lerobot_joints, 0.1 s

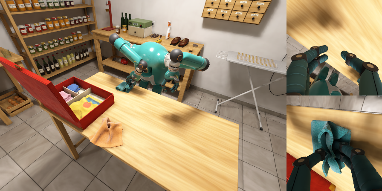R joints 154 24 -106 98 117 -90 -9, 409 1 46, 10 -47 -88, -17 86 -48, 4, tips 0 -18 146, 12 2 147, -12 3 146. L joints 132 93 -73 92 -71 111 -17, 492 375 194, 0 0 -100, 65 -76 0, 28, tips 0 23 145, 12 -22 147, -12 -22 147. Torso joints 327. Base. Camera 1203 565 714, -69 -36 -63, -50 86 5
{"right_j1.pos": 153.9, "right_j2.pos": 24.5, "right_j3.pos": -105.8, "right_j4.pos": 98.3, "right_j5.pos": 117.5, "right_j6.pos": -89.9, "right_j7.pos": -8.6, "right_grip.pos": 3, "right_thumb_x.pos": 0.0, "right_thumb_y.pos": -18.1, "right_thumb_z.pos": 145.8, "right_index_x.pos": 11.5, "right_index_y.pos": 2.4, "right_index_z.pos": 147.1, "right_middle_x.pos": -11.5, "right_middle_y.pos": 3.3, "right_middle_z.pos": 146.1, "left_j1.pos": 132.1, "left_j2.pos": 93.0, "left_j3.pos": -73.3, "left_j4.pos": 92.4, "left_j5.pos": -71.1, "left_j6.pos": 110.8, "left_j7.pos": -16.8, "left_grip.pos": 22, "left_thumb_x.pos": 0.0, "left_thumb_y.pos": 23.2, "left_thumb_z.pos": 145.3, "left_index_x.pos": 11.5, "left_index_y.pos": -21.9, "left_index_z.pos": 146.9, "left_middle_x.pos": -11.5, "left_middle_y.pos": -21.9, "left_middle_z.pos": 146.7, "t1.pos": 326.5, "forward.pos": 0.0, "left.pos": 0.0, "turn_left.pos": 0.0}

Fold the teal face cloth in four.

{"right_j1.pos": 153.8, "right_j2.pos": 24.7, "right_j3.pos": -106.1, "right_j4.pos": 99.0, "right_j5.pos": 116.9, "right_j6.pos": -90.0, "right_j7.pos": -8.8, "right_grip.pos": 0, "right_thumb_x.pos": 0.0, "right_thumb_y.pos": -1.6, "right_thumb_z.pos": 138.7, "right_index_x.pos": 11.5, "right_index_y.pos": -11.2, "right_index_z.pos": 140.2, "right_middle_x.pos": -11.5, "right_middle_y.pos": -7.0, "right_middle_z.pos": 140.7, "left_j1.pos": 132.1, "left_j2.pos": 93.0, "left_j3.pos": -73.3, "left_j4.pos": 92.5, "left_j5.pos": -71.1, "left_j6.pos": 110.8, "left_j7.pos": -16.8, "left_grip.pos": 22, "left_thumb_x.pos": 0.0, "left_thumb_y.pos": 23.3, "left_thumb_z.pos": 145.3, "left_index_x.pos": 11.5, "left_index_y.pos": -22.0, "left_index_z.pos": 146.8, "left_middle_x.pos": -11.5, "left_middle_y.pos": -22.0, "left_middle_z.pos": 146.7, "t1.pos": 326.5, "forward.pos": 0.2, "left.pos": 0.2, "turn_left.pos": 0.0}
